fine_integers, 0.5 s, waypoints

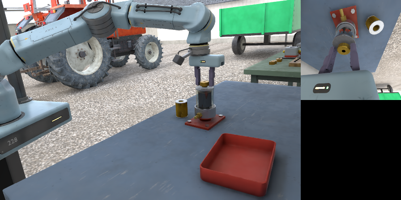R 686 293 141, 0 0 -100, -96 29 0, 37. Base. Camera 850 -453 324, -41 86 -30, 91 40 -9
68647,29259,14107,18660,-25210,-16,3669,0,0,0

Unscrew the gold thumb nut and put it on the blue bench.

69734,30382,14009,5622,-30840,66,3613,-21,9,-1
